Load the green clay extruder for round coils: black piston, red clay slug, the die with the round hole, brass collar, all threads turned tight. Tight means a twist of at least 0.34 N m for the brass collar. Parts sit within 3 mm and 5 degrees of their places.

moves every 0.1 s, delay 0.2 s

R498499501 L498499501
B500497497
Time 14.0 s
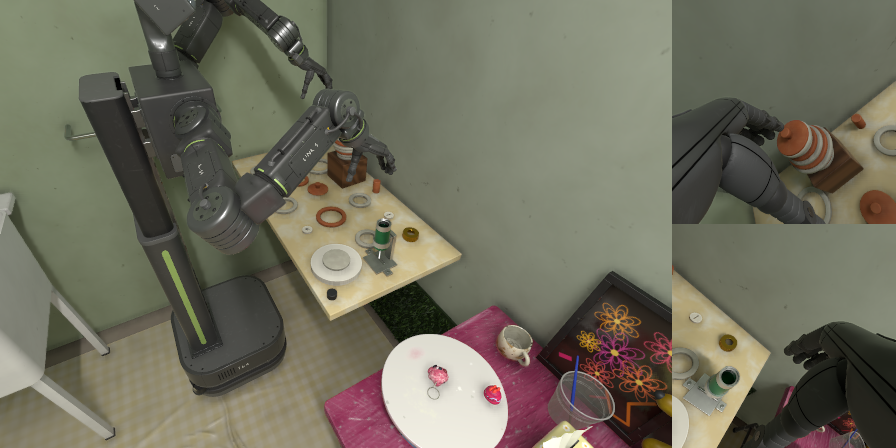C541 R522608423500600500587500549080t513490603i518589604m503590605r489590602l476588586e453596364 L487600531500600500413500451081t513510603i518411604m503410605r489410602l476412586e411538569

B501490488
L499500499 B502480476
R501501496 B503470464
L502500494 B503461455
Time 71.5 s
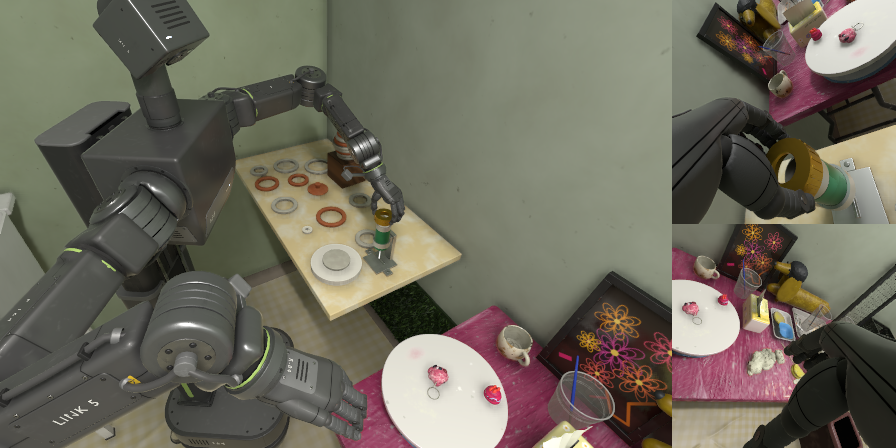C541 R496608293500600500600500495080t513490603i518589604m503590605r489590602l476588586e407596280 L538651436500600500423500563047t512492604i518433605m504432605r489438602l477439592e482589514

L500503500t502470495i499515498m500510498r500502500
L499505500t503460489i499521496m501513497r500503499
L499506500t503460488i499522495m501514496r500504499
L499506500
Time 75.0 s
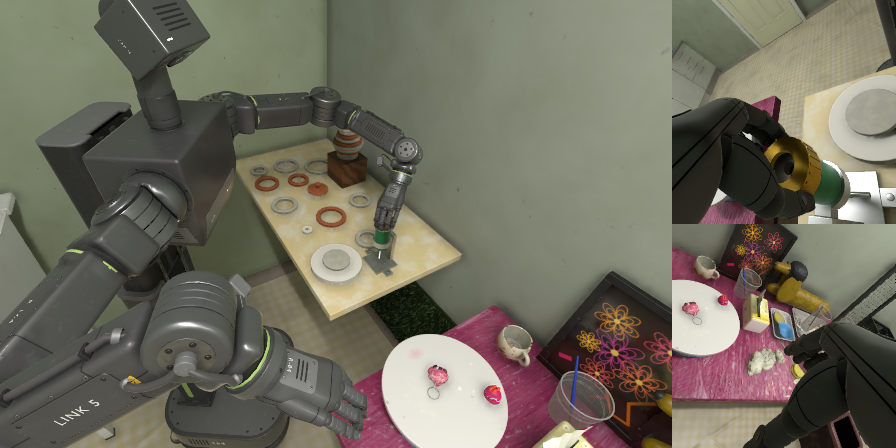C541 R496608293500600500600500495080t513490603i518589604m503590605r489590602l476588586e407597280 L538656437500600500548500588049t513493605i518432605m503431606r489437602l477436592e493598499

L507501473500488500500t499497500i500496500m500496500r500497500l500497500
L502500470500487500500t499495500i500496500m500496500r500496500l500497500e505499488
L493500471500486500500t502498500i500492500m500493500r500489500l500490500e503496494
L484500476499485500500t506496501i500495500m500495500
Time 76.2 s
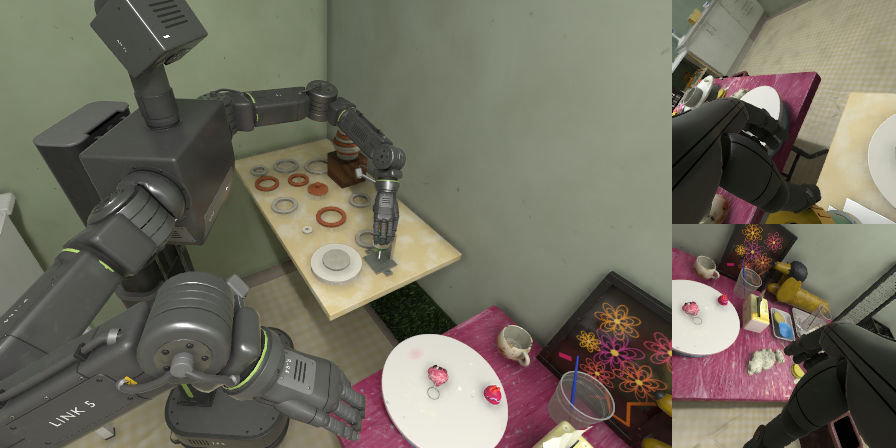C541 R496608293500600500600500495080t513490603i518589604m503590605r489590602l476588586e407596280 L532656425500600500507500600052t521490605i518425605m503425606r489425602l477426592e490595504

L525500513500485500500t491506499
L528500504500486500500t489502499
L528500495500486500500t488497500
L524499485500486500500t490493501
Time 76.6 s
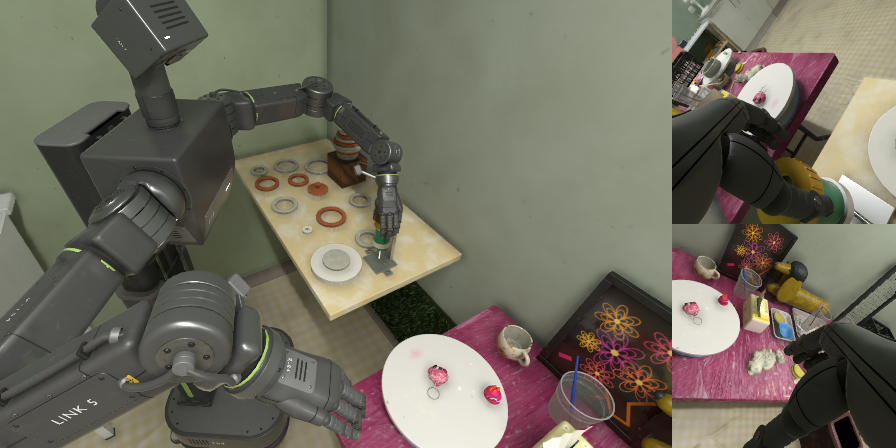C541 R496608294500600500600500495080t513490603i518589604m503590605r489590602l476588586e407597280 L538657433500600500487500599067t523504604i518425605m503425606r489425602l477426592e488594507

L516499478500485499500t491489501
L505499475500485499500t498488500
L496499477500485499500t504489501
L487500483500485499500t509491501e503483494
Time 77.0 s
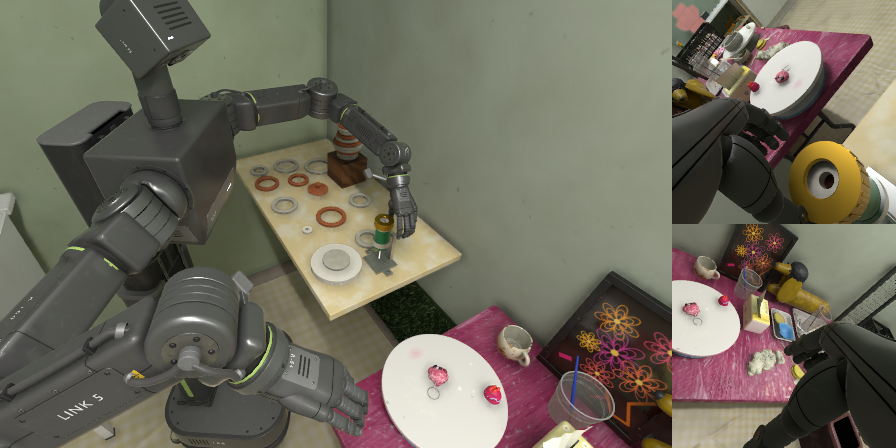C541 R497608294500600500600500495080t513490603i518589604m503590605r489590602l476588586e407597280 L547657429499600500470500596064t504502603i518425605m503425606r489425602l477426592e492593502

L482500491500485500500t512496501e501479497
L479501502500485500500t512501501e497480504
L480501511499485500500t510506501
L484502520499485500500t507510501
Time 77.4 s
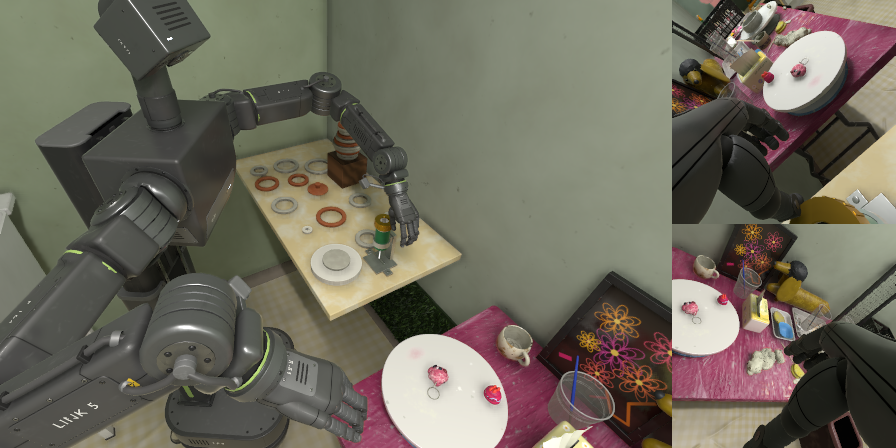C541 R496608293500600500600500495080t513490603i518589604m503590605r489590602l476588586e407596280 L544657422500600501455499589048t509486603i518425605m503425606r489425602l477425592e493586500

L491502526499485500500t503513501
L501502529499485500500t498513500
L510502528500485500500t495512500
L518501523500485500500t493508500
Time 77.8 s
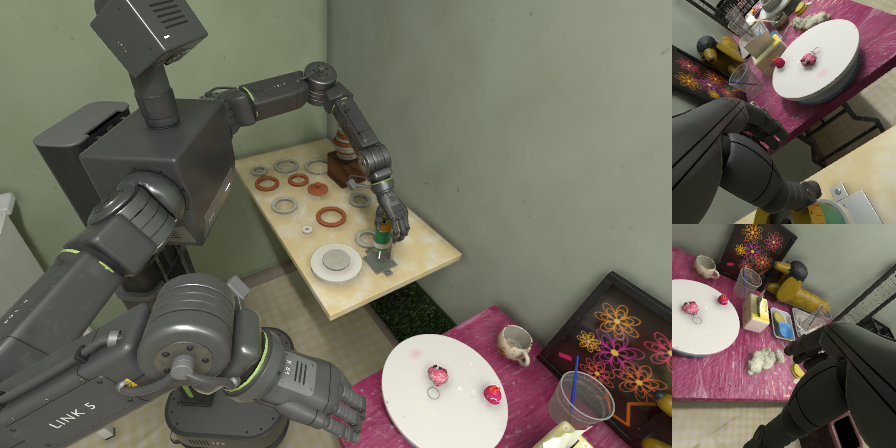C541 R496608293500600500600500495080t513490603i518589604m503590605r489590602l476588586e407596280 L538657428500600500439500579054t523492605i518425605m503425606r489425602l477425592e488584506

L524501516500486500500t491502500
L527500507500486499500t490496501e506500491
L527500498500486499500t489490501e510500485
L523500488500485499500t491486501e513501480
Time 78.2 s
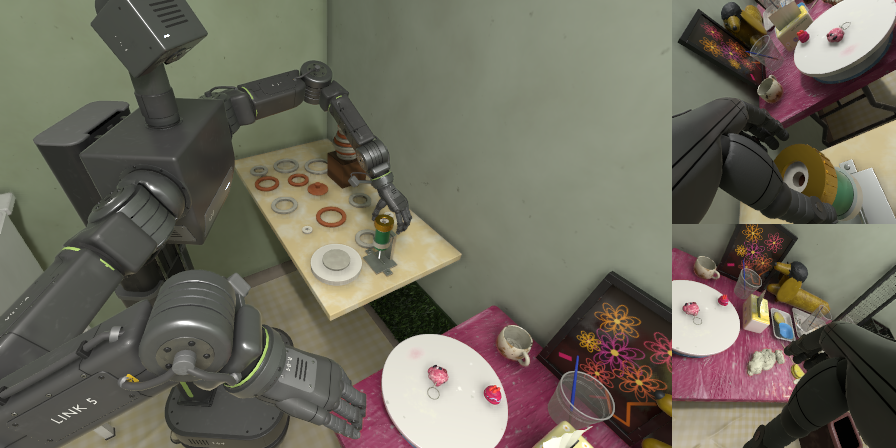C541 R496608294500600500600500495080t513490603i518589604m503590605r489590602l476588586e407596280 L544657436499600500426499567072t520509603i518425605m503425606r489425602l477424592e487584507

L515500481500485500500t498485501
L504500478500485499500t504488501
L495499480500485499500t509492501
L485500484500485499500t511497501
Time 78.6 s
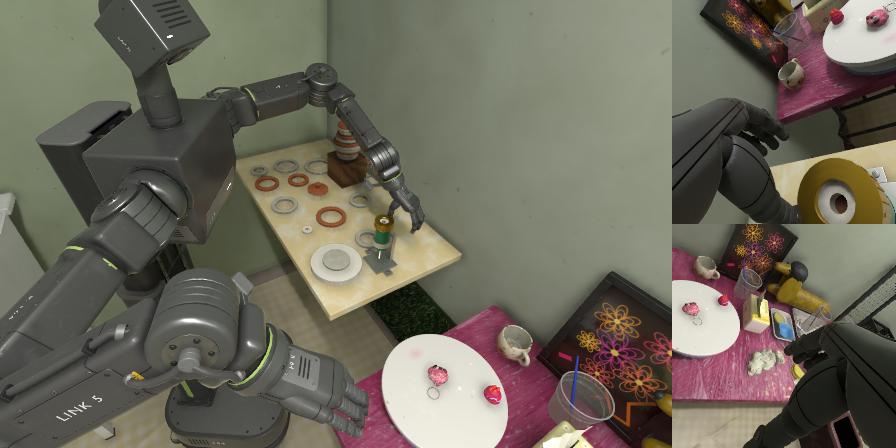C541 R497608294500600500600500495080t513490603i518589604m503590605r489590602l476588586e407596280 L552657434499600500417499556061t502499603i518425605m503425606r489425602l477424592e491584503

L478500489499484499500t512504501
L468500492499484499500t510509501
L464500501499485499500t507512501e497502506
L470499519500485500500t503511500
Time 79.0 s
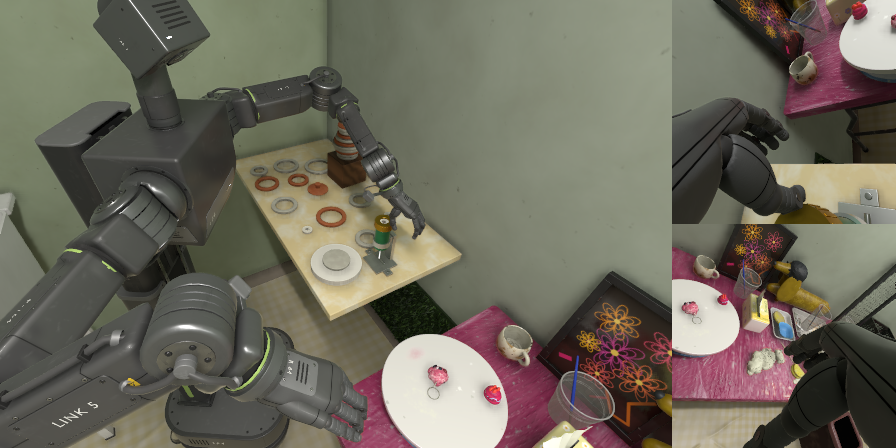C541 R496608293500600500600500495080t513490603i518589604m503590605r489590602l476588586e407596280 L549657427499600501409499541046t511484604i518425605m503425606r489425602l477424591e493586499

L481499531500487500500t498505500
L491500532500489500500t496502500
L497500523500493500500
L500500512
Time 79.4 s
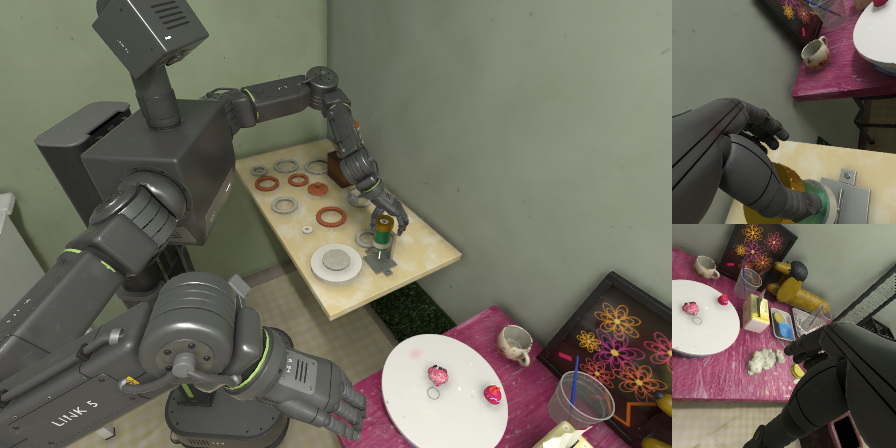C541 R496608293500600500600500495080t513490603i518589604m503590605r489590602l476588586e407596280 L539657431500600500403500524059t517496604i518425605m503425606r489425602l477424591e490586503

hold
hold
hold
hold
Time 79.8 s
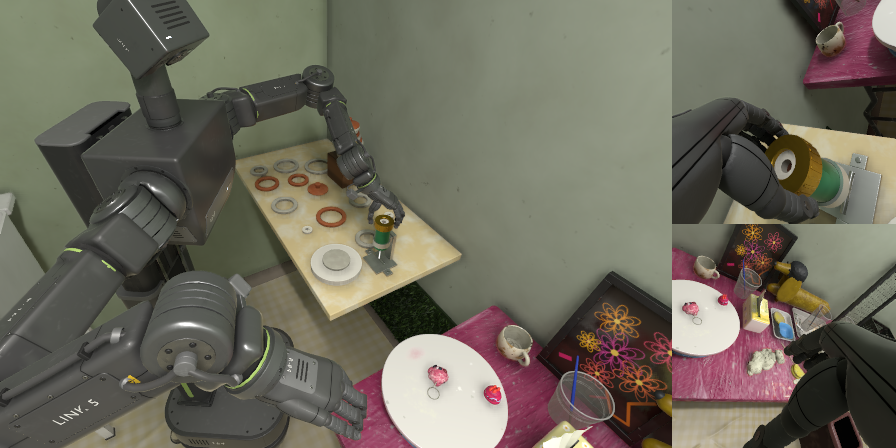C541 R496608293500600500600500495080t513490603i518589604m503590605r489590602l476588586e407596280 L538657436500600500402500517059t513496604i518425605m503425606r489425602l477424591e488587507

L499499501500501500500t499495500i500504500m500504500r500504500l500504500
L499499501500503500500t499490500i500510500m500510500r500510500l500510500
L499499501500509500500t500488500i500512500m500512500r500511500l500510500
L499500501500515500500t500495500i499502500m500501499r500504500l500502499
L498500502500521500500t501479497i499509499m501504498e494494508
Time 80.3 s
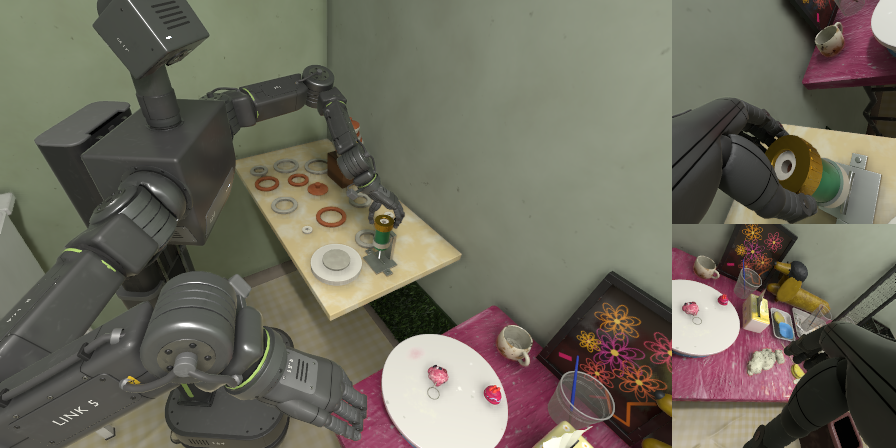C541 R496608293500600500600500495080t513490603i518589604m503590605r489590602l476588586e407596280 L538657436500600500402500519052t512493605i518428605m503428606r489429602l477429593e488587507

L498500502499525500500t502462489i499518497m501508497
L499499502499527500500t503456484i500523495m501512497
L500500501500528500500t503459485i500524495m501513497
L500500501500529500500t503457483i499528494m501517497r500503500l500504500
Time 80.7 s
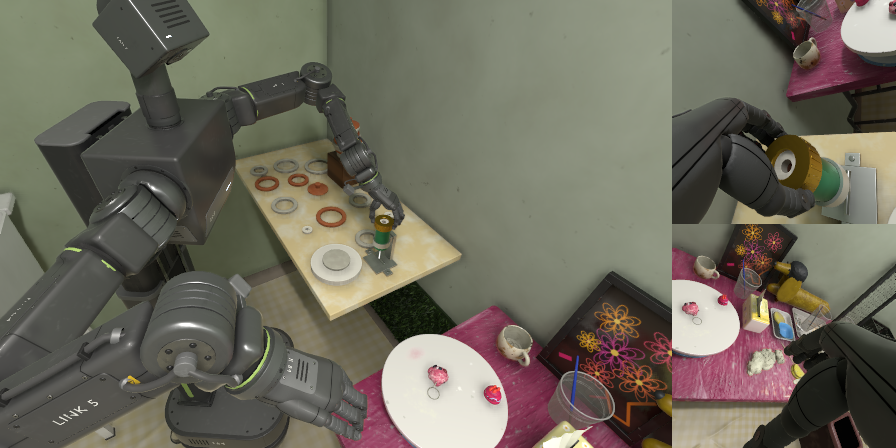C541 R496608293500600500600500495080t513490603i518589604m503590605r489590602l476588586e407596280 L538657437500600500410500544047t514489604i518429605m503429605r489433602l477431592e485585510

L500499501500529500500e499495500
L500499501500529500500
L500499500499528500500
L499500500499529500500t498457483
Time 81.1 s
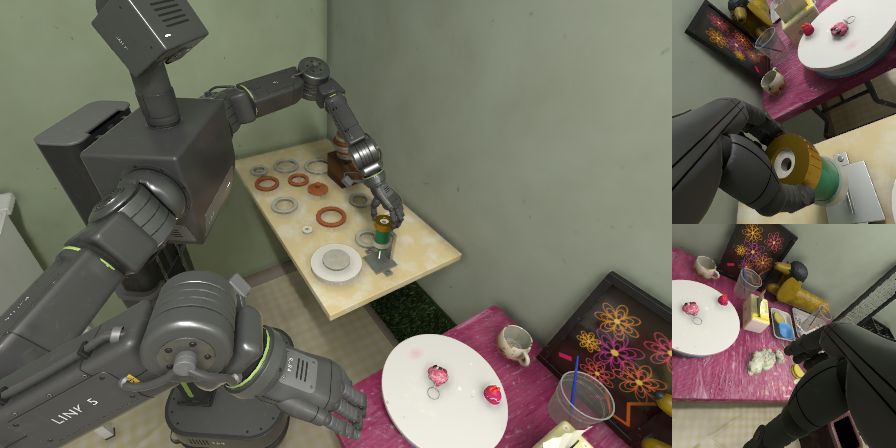C541 R496608293500600500600500495080t513490603i518589604m503590605r489590602l476588586e407596280 L538657437499600500430499572046t516488605i517429605m502429605r489435602l477435592e484582511

L498499500499528499500
L498499499499524499500t495458483
L497499499500518500500t493459484i502528494m503514497
L497499499500514500500t491460485
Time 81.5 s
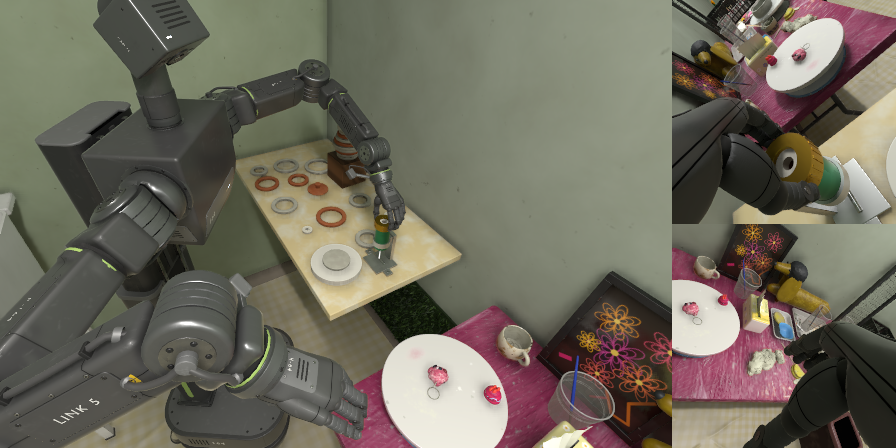C541 R496608294500600500600500495080t513490603i518589604m503590605r489590602l476588586e407596280 L538657437500600500457500590045t520488605i515429605m501431605r489436602l477435592e485586511

L499499500500497500500t489460485i502527495
Lr501506499
Lt488460484i499524495
hold
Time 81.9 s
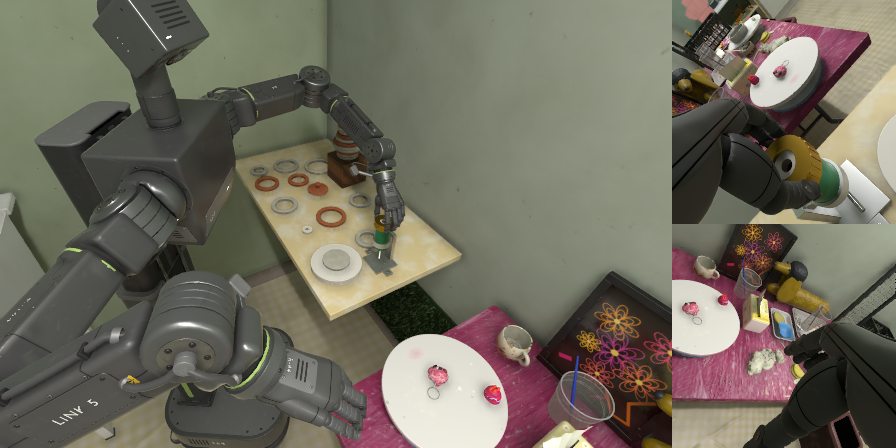C541 R496608293500600500600500495080t513490603i518589604m503590605r489590602l476588586e407596280 L538657437500600500463500593045t520488605i519431605m502430606r489436602l477435592e485587511

hold
L501499502500504499500t489461486i499522496r501505499
L501499502500508499500t488463487m502514497
L501499502500510500500t487464487i499521496m502513497
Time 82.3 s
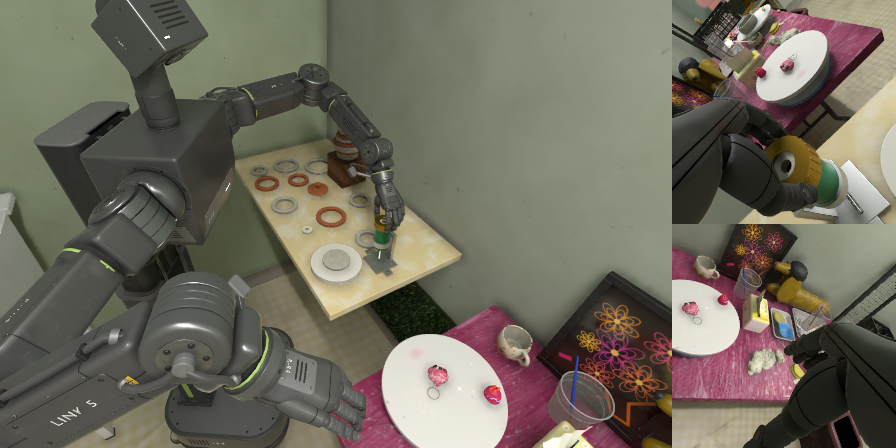C541 R496608293500600500600500495080t513490603i518589604m503590605r489590602l476588586e407596280 L538657437500600500460500592045t517488605i519431605m503430606r489436602l477435592e485587511

L501499501500510500500i499520496r501504499
Lt486465488
L499500501500499500500t487464487i500521496
hold
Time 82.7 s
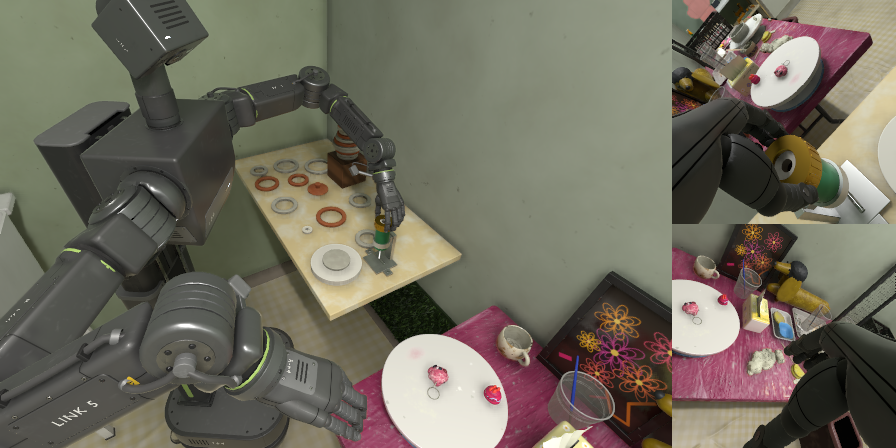C541 R496608293500600500600500495080t513490603i518589604m503590605r489590602l476588586e407596280 L538657437499600500469500595046t518488605i518430605m503430605r489437602l477435592e485589511

hold
hold
hold
Lt491470491i499516498m501511498
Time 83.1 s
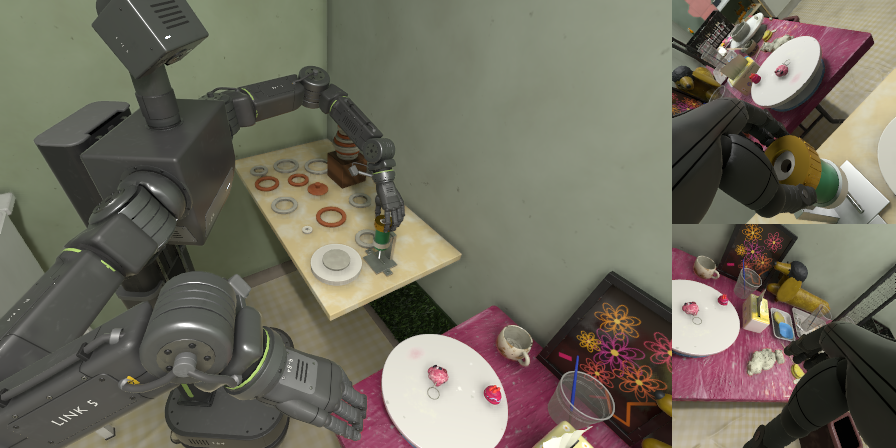C541 R496608293500600500600500495080t513490603i518589604m503590605r489590602l476588586e407596280 L538657437499600499466500594046t516489604i519431605m503430605r489436602l477435592e485589511

Lt495489499i500506500m501504500r500501500
Lt500501500i500499500m500499500r500499500
Li500499500l500498500
Lt499501500i500498500m500498500r500498500l500497500
Lt498501500i500498500m500498500r500497500l500496500
L499499501t498505500i500495500m500495500r500493500l500494500
Lt497512499i499490500m500490500r500488500l500489499
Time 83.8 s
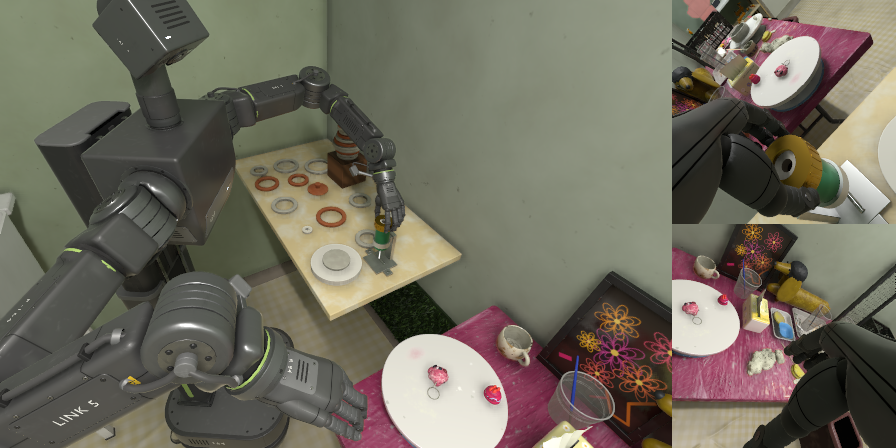C541 R496608293500600500600500495080t513490603i518589604m503590605r489590602l476588586e407596280 L538657437499600500467500594050t517491605i520429605m503428606r489435602l477434592e485589511

Lt497509500i498493500m501493500
Lt498504500i498497500m501497500
L499498501i499502500m501502499
L499490501t499498500l500499500
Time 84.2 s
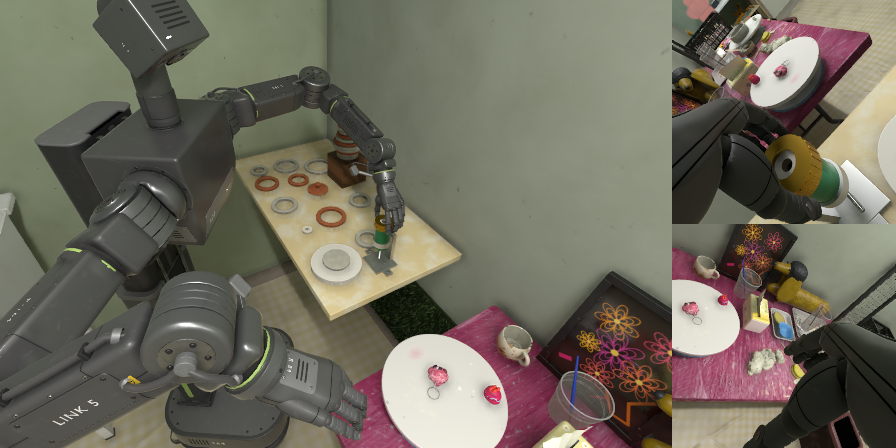C541 R496608293500600500600500495080t513490603i518589604m503590605r489590602l476588586e407596280 L538657437499600500467500594069t514501604i518420606m503419606r489424602l477422591e485589511

L499479501i500502500m500502500
L499464501
L498454500500500499500e495481504
L498455501e495479503
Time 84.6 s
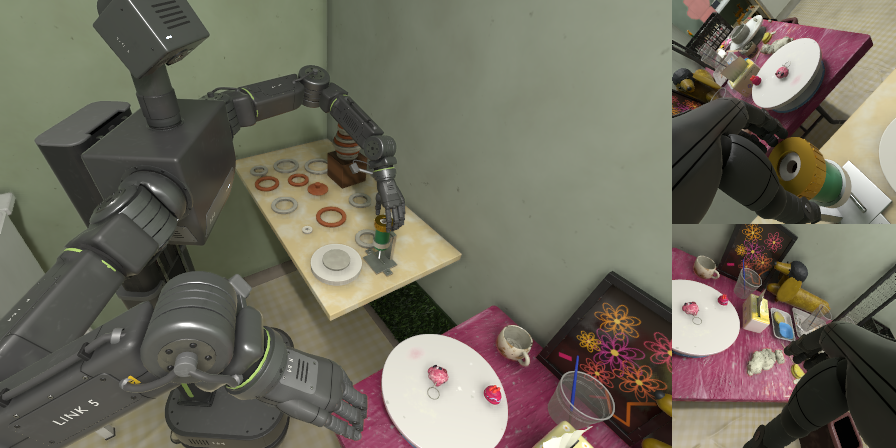C541 R496608293500600500600500495080t513490603i518589604m503590605r489590602l476588586e407596280 L538653437499600500467500594065t513499604i518422606m504422605r489423602l477421590e484586512

L499464501
L499478501
hold
hold
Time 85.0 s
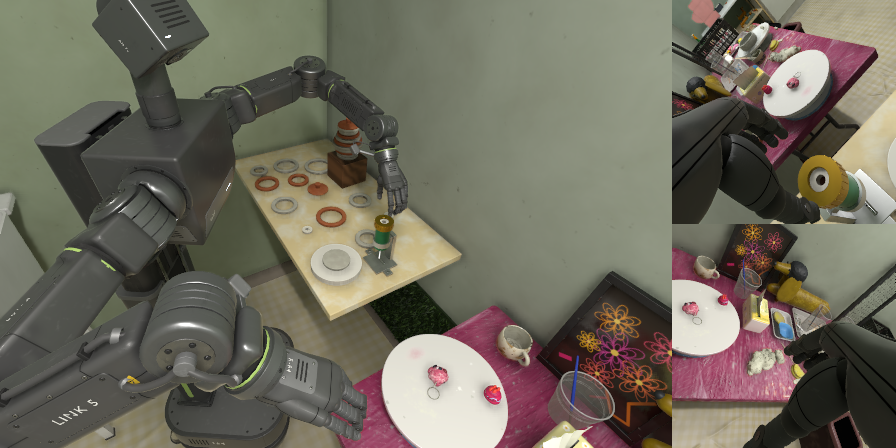C541 R496608293500600500600500495080t513490603i518589604m503590605r489590602l476588586e407596280 L538640437501600500467500594064t513499604i518422605m504422606r489423602l477421590e482581513

hold
hold
hold
hold
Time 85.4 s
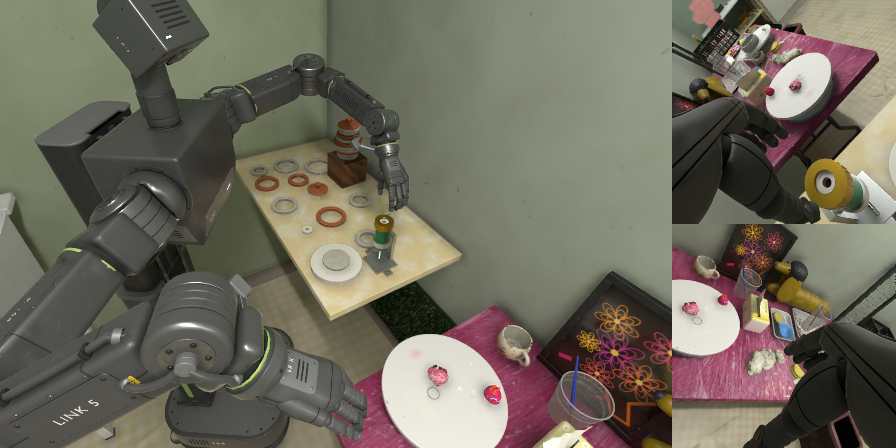C541 R496608293500600500600500495080t513490603i518589604m503590605r489590602l476588586e407596280 L538637437500600500467500594064t513499604i518422605m504422606r489423602l477421590e482580513

hold
hold
hold
hold
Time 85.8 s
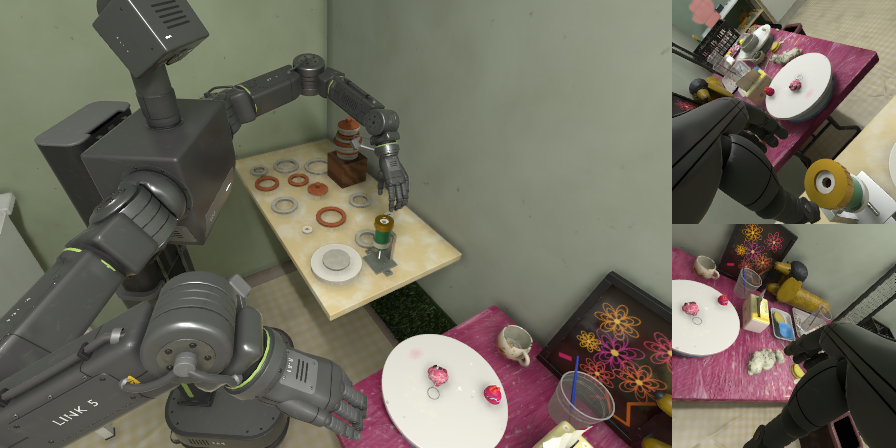C541 R496608293500600500600500495080t513490603i518589604m503590605r489590602l476588586e407596280 L538637437500600500467500594064t513499604i518422605m504422606r489423602l477421590e482580513

hold
hold
hold
hold
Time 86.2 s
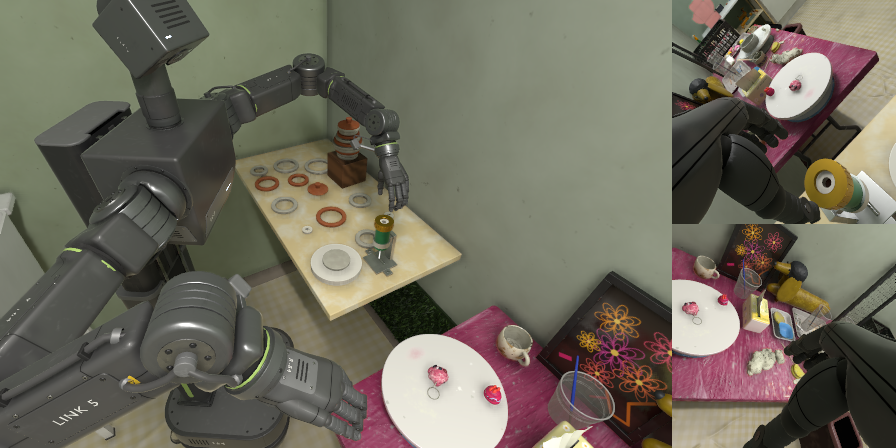C541 R496608293500600500600500495080t513490603i518589604m503590605r489590602l476588586e407596280 L538637437500600500467500594064t513499604i518422605m504422606r489423602l477421590e482580513

done
